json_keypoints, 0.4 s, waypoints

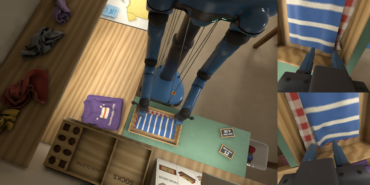R 532 -164 78, 19 0 -98, 98 0 19, 45. L 520 136 79, 19 -1 -98, -98 0 -19, 46. Base. Camera 717 -136 1398, -26 -8 -96, -29 96 0
{"right": {"points": [509.7, -164.2, 195.4, 500.4, -164.4, 71.5, 563.9, -164.1, 83.6]}, "left": {"points": [496.7, 136.3, 196.4, 487.6, 135.6, 72.3, 552.5, 135.6, 85.2]}, "base": [0.0, 0.0, 0.000]}

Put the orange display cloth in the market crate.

{"right": {"points": [517.4, -169.5, 257.7, 510.6, -158.9, 133.8, 574.9, -168.0, 147.2]}, "left": {"points": [506.3, 138.4, 253.1, 500.1, 129.0, 129.1, 563.8, 139.7, 142.7]}, "base": [0.1, 0.0, 0.000]}
